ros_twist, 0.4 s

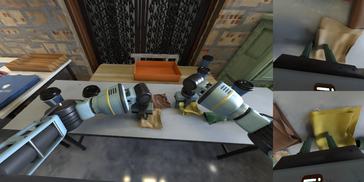R 581 -270 14, 0 -5 -100, 3 -100 5, 46. L 490 -16 14, 1 -6 -100, -8 -100 6, 40. Base. Head 3 45. Camera 210 5 513, 71 4 -71, 5 -100 0

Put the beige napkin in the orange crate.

right_twist: {linear: {x: 0.000, y: -0.002, z: 0.000}, angular: {x: -0.01, y: 0.01, z: 0.00}}
right_gripper: {position: 0.041}
left_twist: {linear: {x: 0.000, y: -0.002, z: 0.000}, angular: {x: 0.00, y: -0.01, z: 0.00}}
left_gripper: {position: 0.037}
cmd_vel: {linear: {x: 0.000, y: 0.000}, angular: {z: 0.000}}
head: {pan: 0.00, tilt: 0.00}
